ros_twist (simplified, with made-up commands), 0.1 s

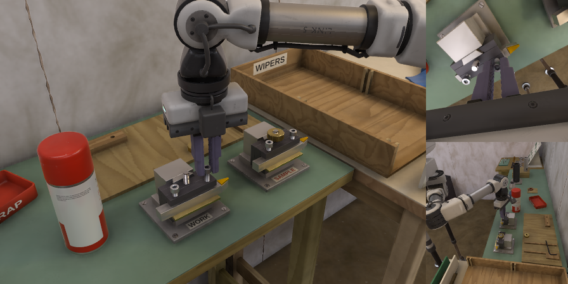R 644 -116 894, 0 0 -100, -50 -86 0, 11. Base. Camera 291 246 1267, 57 -61 -55, -74 -67 -2

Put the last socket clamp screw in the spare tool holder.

twist: {linear: {x: 0.000, y: 0.000, z: 0.000}, angular: {x: 0.00, y: 0.00, z: 0.00}}
gripper: {position: 0.026}
cmd_vel: {linear: {x: 0.000, y: 0.000}, angular: {z: 0.00}}
